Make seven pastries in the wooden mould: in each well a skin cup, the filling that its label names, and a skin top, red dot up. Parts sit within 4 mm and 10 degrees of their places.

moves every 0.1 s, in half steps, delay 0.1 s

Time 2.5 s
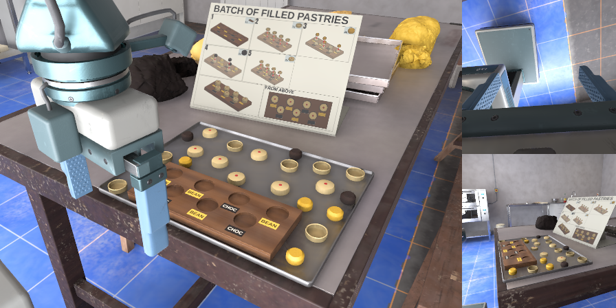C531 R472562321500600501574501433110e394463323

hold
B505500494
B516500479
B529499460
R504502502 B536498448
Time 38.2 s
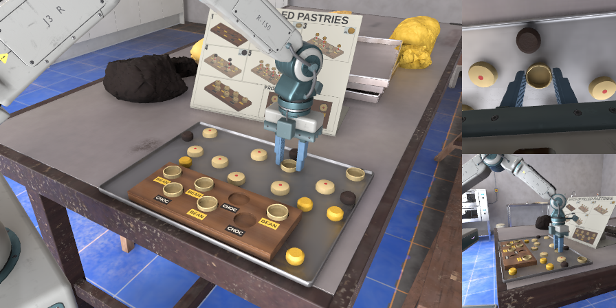C531 R532617428500600500584500446037e469508394

R500484500
R498470495
R482460479
R464464458
R449470438
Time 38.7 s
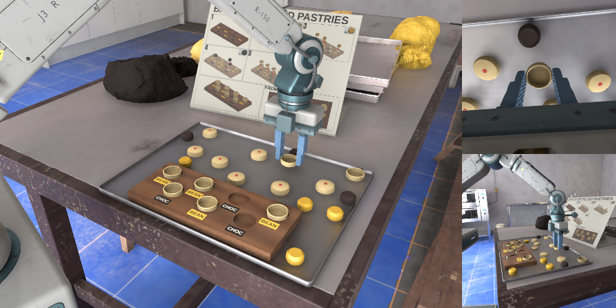C531 R531612426500600500584500446037e467504392

R442476427
R437484424
R436490423
R434498422
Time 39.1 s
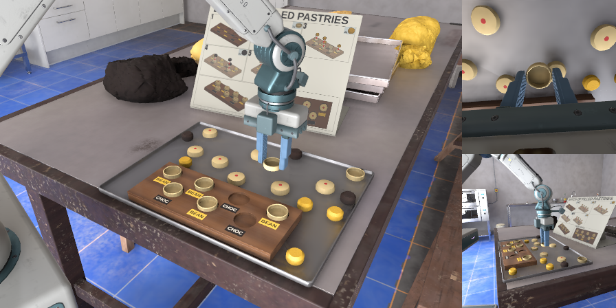C531 R519607413500600500584500446037e459491384

R437502424
R448506436
R461510453
R477508475
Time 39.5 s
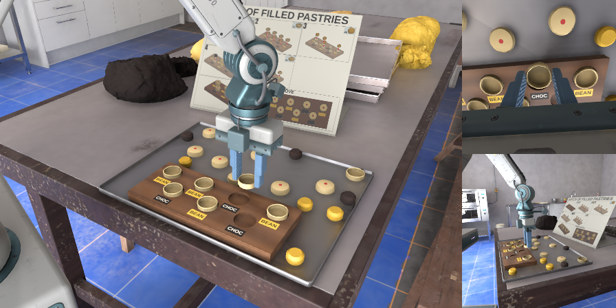C531 R507607398500600500584500446037e454483376

R491504490
hold
hold
R500512500
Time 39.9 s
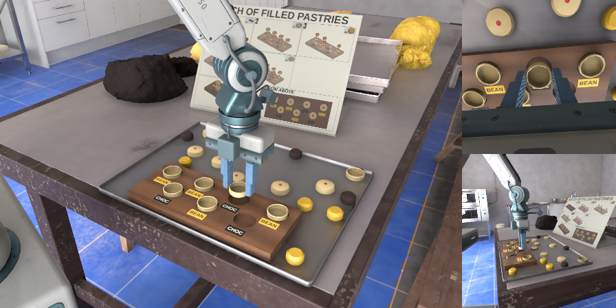C531 R504609395500600500584500446037e453482375

R500522500
R500524500
R500518500
R500510500e503506510
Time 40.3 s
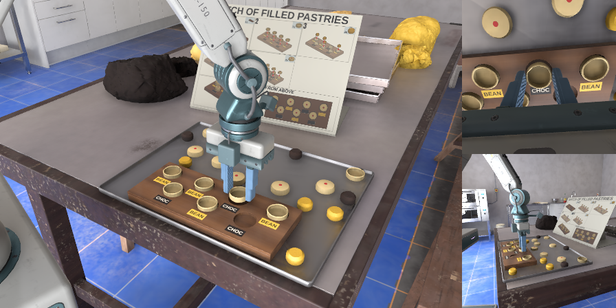C531 R504612395499600500584500446037e455483376

R500506500500500500506
hold
hold
hold
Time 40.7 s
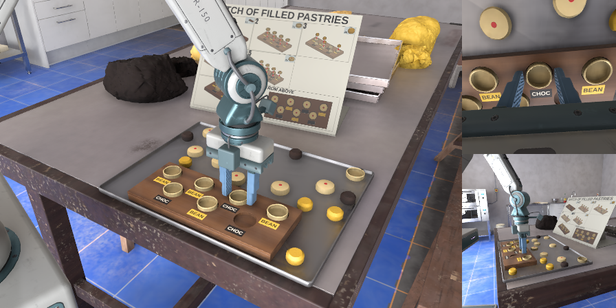C531 R504613395500600500584500446043e455484377

R500498500
R500484500
R504472501
R528470510
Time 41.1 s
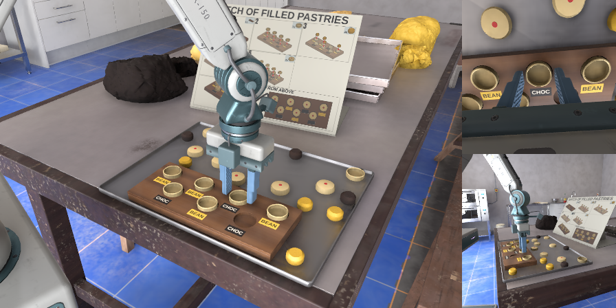C531 R504612395499600500584500446043e455484377

R558480522
R582492532
R591496538
R596498541
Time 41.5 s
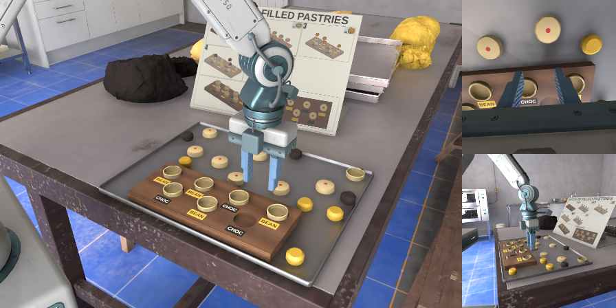C531 R516608400499600500584500446043e457486378

R596498539
R596500539
R596502539
R596504539
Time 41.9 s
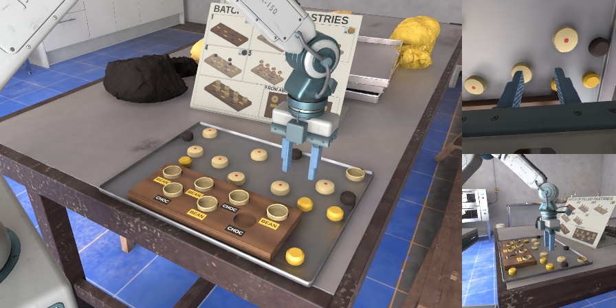C531 R536607407499600500584501446043e468496382

R596506539
R595508539
R593510538
R579512534
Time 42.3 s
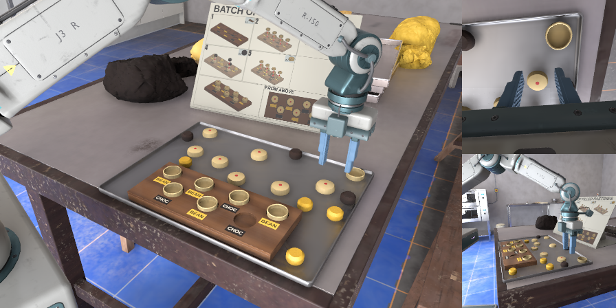C531 R555609415499600499584501446043e479513385

R561510525
R533506514
R513502505
hold
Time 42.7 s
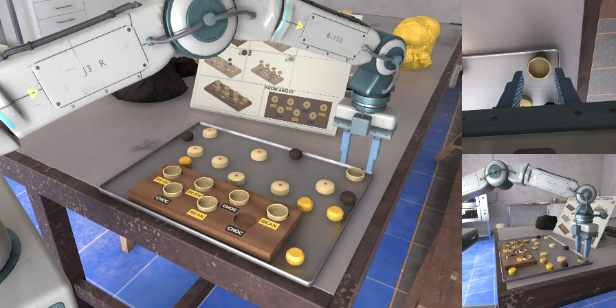C531 R566611419499600500584501446043e487530386

hold
R499512502
R499524502
R500528500
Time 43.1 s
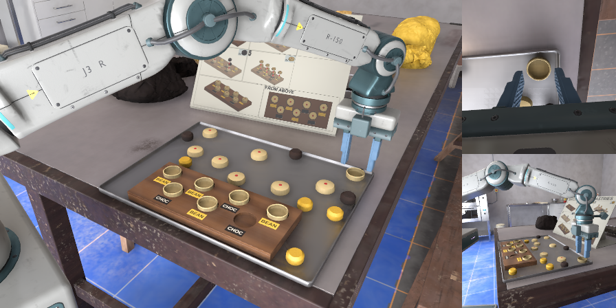C531 R565612419499600500584500446043e488531386

R502520501
R501510498
R500506500
R495502502
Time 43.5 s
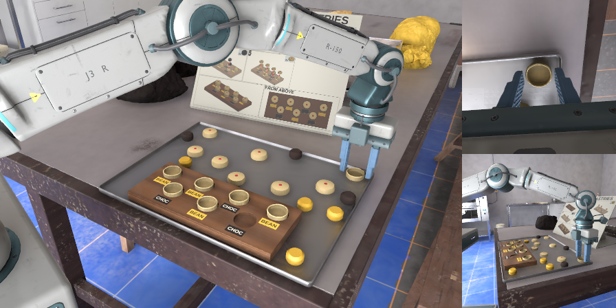C531 R566616419500600500584500446043e488533386

R492500506
R492500506
hold
hold
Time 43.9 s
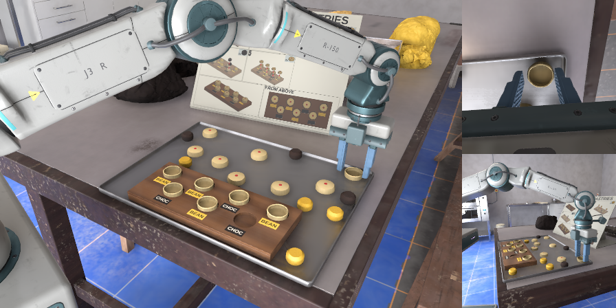C531 R564616420500600500584500446043e488532386

R500502500
R500504500
R500504500500502500497
R500502500500502500496
hold
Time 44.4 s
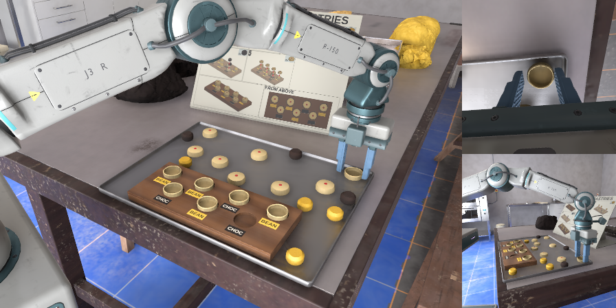C531 R564617420500600500584500446041e488532387

R500500500500498500497
hold
hold
hold
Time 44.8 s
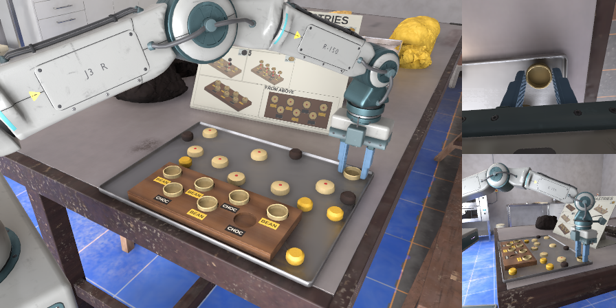C531 R564617420500600500584500446036e488533387

hold
R501484498
R495470496500502500500
R475462481500508500500
R449468463500514500500e458406498
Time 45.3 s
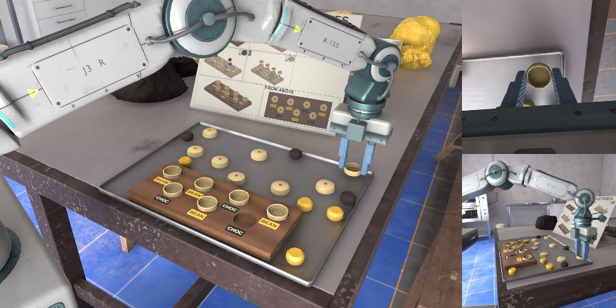C531 R564613419500600500584500445036e487530386

R425472447500518500500
R413478440500522500500
R409484437500524500500
R408490435500524500500
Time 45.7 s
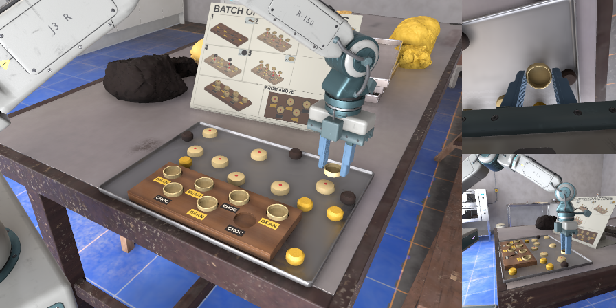C531 R549608409500600500575500434036e477510385

R408492435499522502500
R408494435499522502500
R408498435499524502500
R408500435499524502500
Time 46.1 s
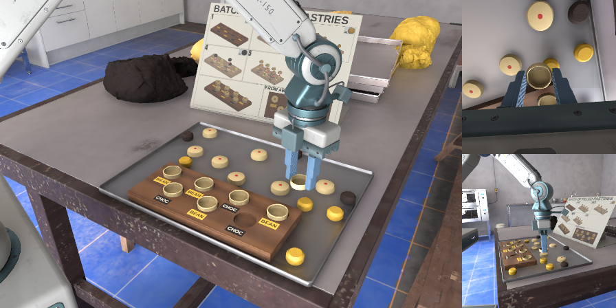C531 R530607396500600501564500423036e466493380

R408502435499524502500
R413504438499522502500
R425508447499520502500
R444510460499518502500
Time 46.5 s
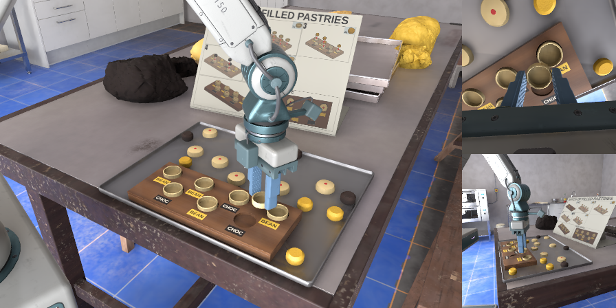C531 R512607384500600501550501413036e456483374

R467508478
hold
hold
hold
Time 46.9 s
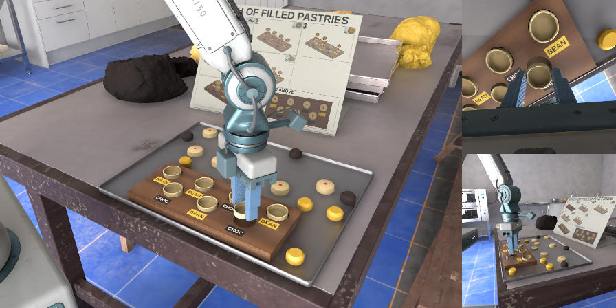C531 R506609380499600501544501410036e453480372

hold
R501512498
R501522498
R500524500e512512515
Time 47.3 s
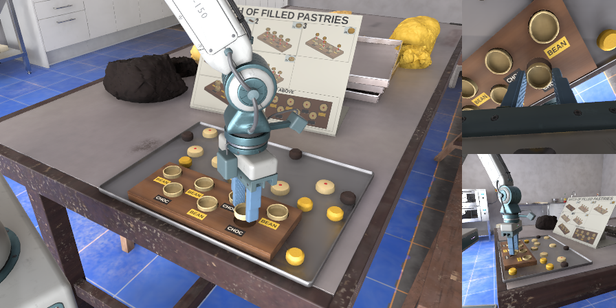C531 R506610380499600501544501410036e454481372

R500518500
R500512500
R500506500501500498506
hold
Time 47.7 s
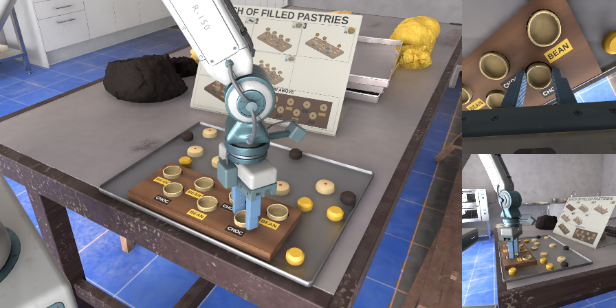C531 R506614380499600501545501410036e456483374

hold
hold
R500496500
R500484500
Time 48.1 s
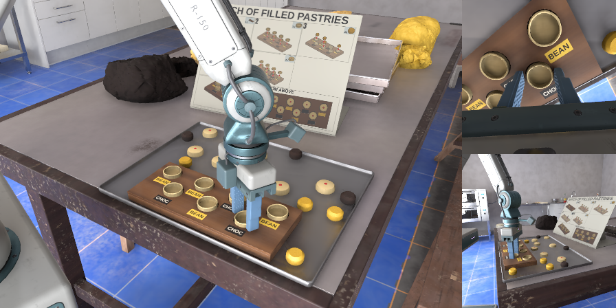C531 R506614380500600501545501411042e456483374

R506472496500502500500
R526470475500510500500
R551478450499520502494
R571492429499530502500
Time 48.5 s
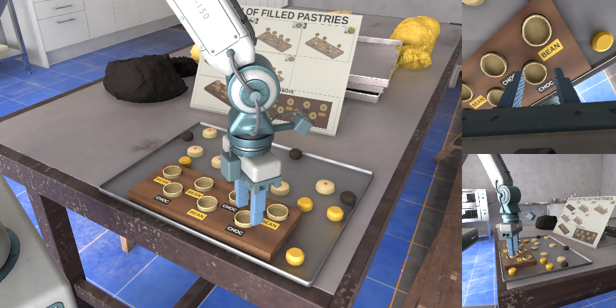C531 R509609377500600501541501409042e454481372

R579504425500534500500
R567514434500532500500
R551518450500526500500
R529514472498516499500
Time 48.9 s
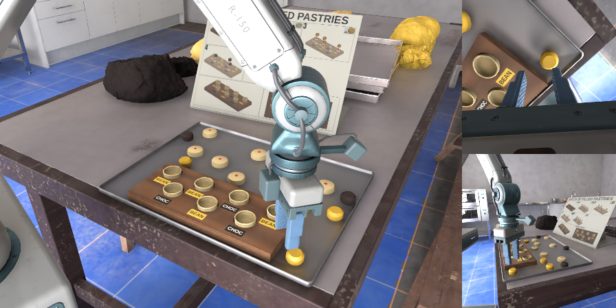C531 R523610363499600501520501402036e463485368

hold
hold
hold
hold
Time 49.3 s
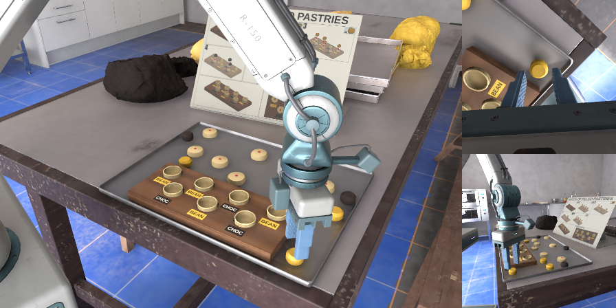C531 R525611361500600500515500401036e466488368

R500512500
R500524500
R500528500
R500520500
R499512502
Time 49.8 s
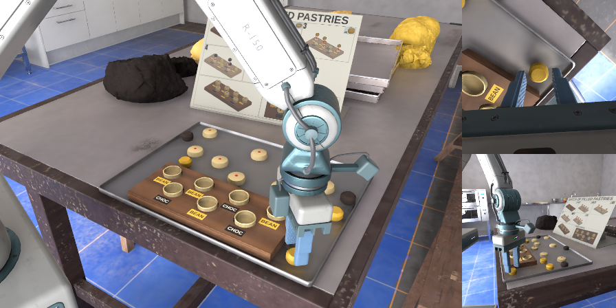C531 R525614361500600500515500401036e468490368

R500506500
hold
hold
R500500500500500500497
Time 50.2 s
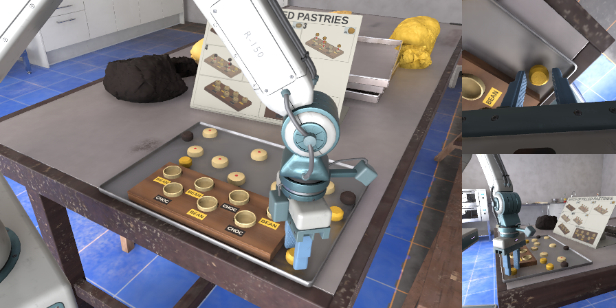C531 R525616361500600500515500401036e469490368

R500500500500500500496
hold
R500498500500500500497
hold
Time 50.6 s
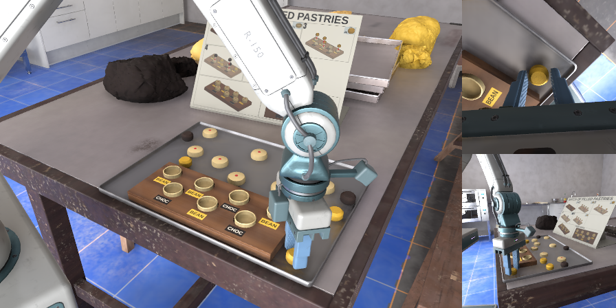C531 R525616361500600500515500401032e469490368

R500500500500500500497
hold
hold
R500498500
R500482500
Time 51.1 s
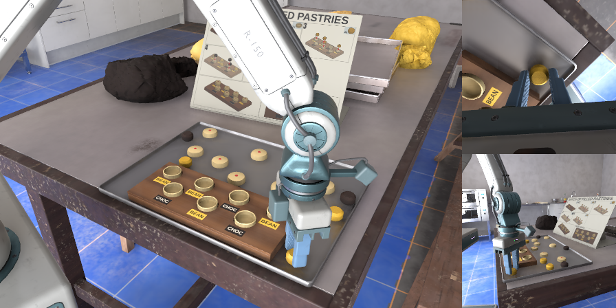C531 R525616361500600500515500401027e469490368

R499462504500498500500
R495450528501486498500
R488450553500474500500
R483464581500466500500
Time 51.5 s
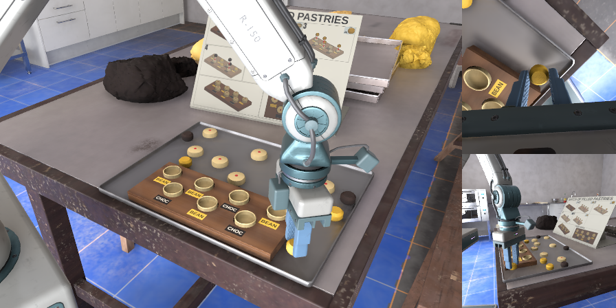C531 R525610362500600500518500402027e465487368

R480478595500464500500
R480498588500464500500
R485508567500468500500
R492510535500480500500
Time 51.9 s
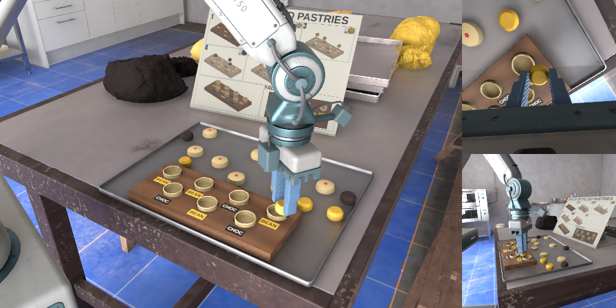C531 R521605380500600500542500409027e459485373

R497504514
hold
R500500500502500501500
hold
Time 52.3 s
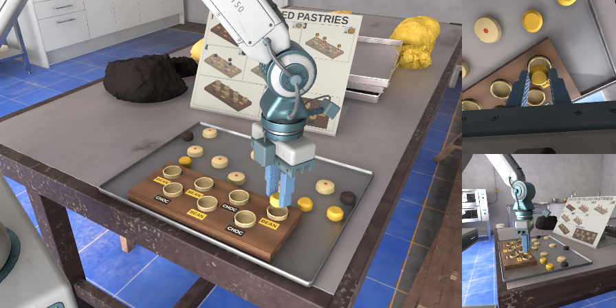C531 R520606384500600500550500413027e459485375

hold
R501514498
R501526498
R499530497
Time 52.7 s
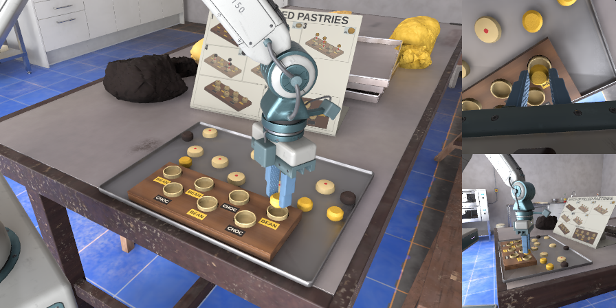C531 R521607384500600501550501413027e460486374

R498522499
R500512500
R500506500500500500509
R500502500
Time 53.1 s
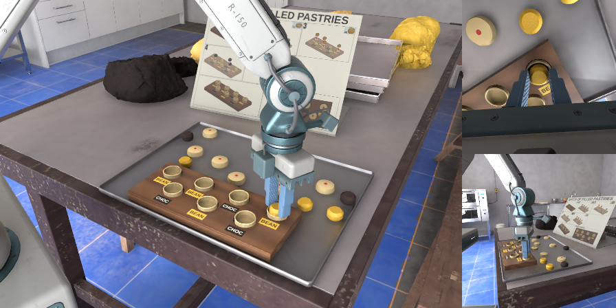C531 R521612384500600501550501413027e462488375

R498498499
R500484500
R506472500500498500500
R535472503500486500500
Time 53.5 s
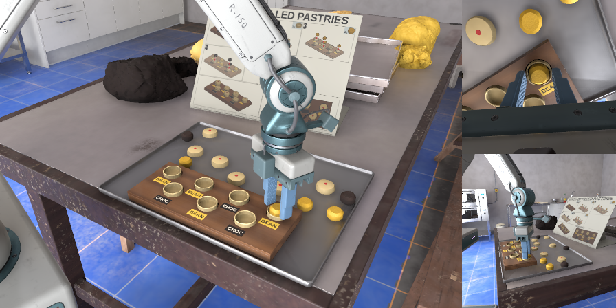C531 R520611384500600501550501413036e462487375

R569482509500474500500e528524503
R598498510500466500500
R606510513498466499500
R592520508500466500500
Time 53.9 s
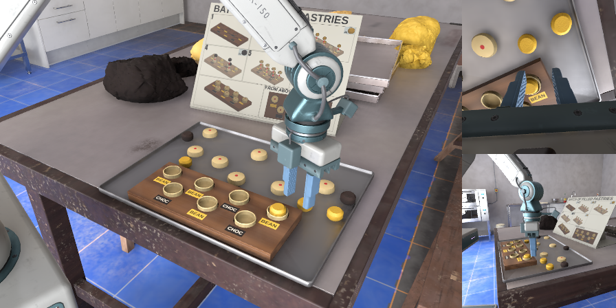C531 R532607385500600501562501422036e467491375

R569522509500468500500
R537514502500478500500
R514506503
hold
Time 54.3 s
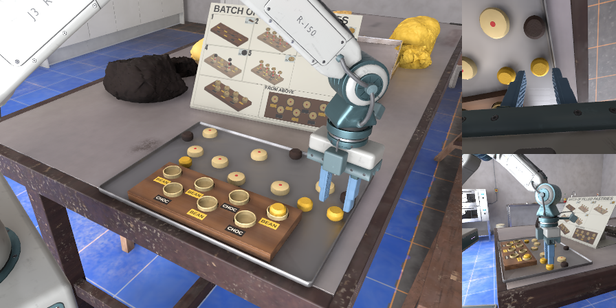C531 R547611386499600500577501437036e477501374

hold
hold
R500510500
R500522500
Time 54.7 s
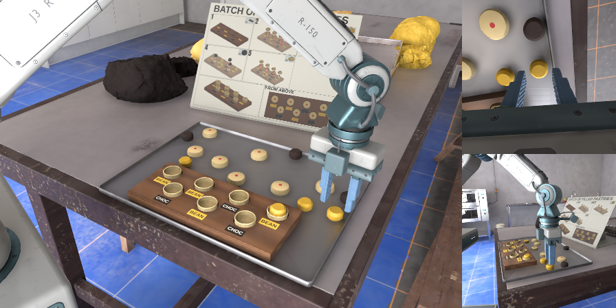C531 R547611387499600500578501437036e477501374

R500528500
R500520500
R500512500
hold
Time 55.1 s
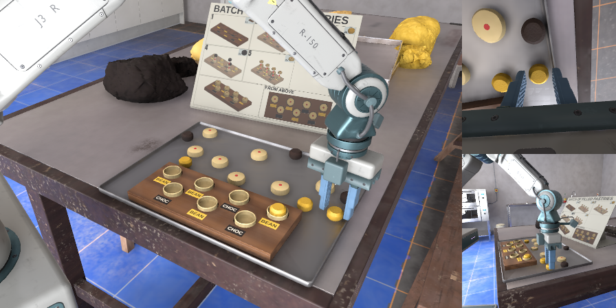C531 R547615387499600500578500437036e479504375

hold
R500500500500500500497
R500500500500500500496
hold
